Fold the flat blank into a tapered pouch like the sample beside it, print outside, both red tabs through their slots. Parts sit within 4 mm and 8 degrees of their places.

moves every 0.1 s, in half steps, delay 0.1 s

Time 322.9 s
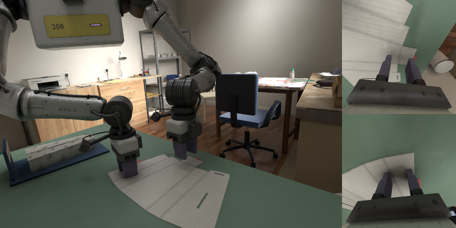C516 R463578381500600500449500586038e384511376 L506570387500600500570500571036e534518464

hold
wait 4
L501500503
hold
hold
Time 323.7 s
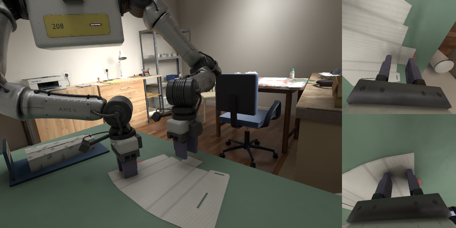C516 R463578381500600500449500586038e384511376 L507570387500600500570500571036e534518464

hold
L518506520498500503514
L536514537494500505500
L532524534
L513528516
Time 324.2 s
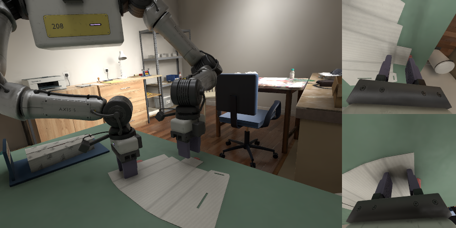C516 R463578381500600500449500586038e384511376 L510571391498600498570503571036e536516469

L499522502499500502500
L501512503
L502504501
hold
